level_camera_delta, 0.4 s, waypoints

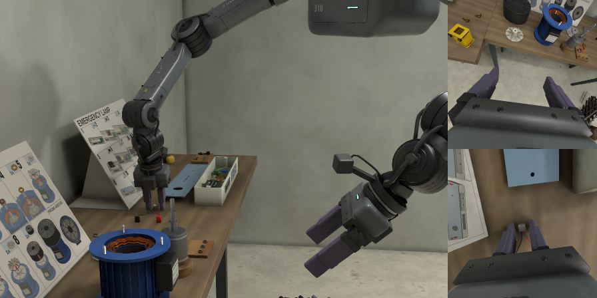R -206 544 1598, 3 96 26, 99 0 -11, 30. L 140 371 859, -70 69 19, 16 -11 98, 94. Base. Camera 1383, 0 23 97, 100 2 0

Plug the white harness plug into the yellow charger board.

R500500500500499500470 L500500500
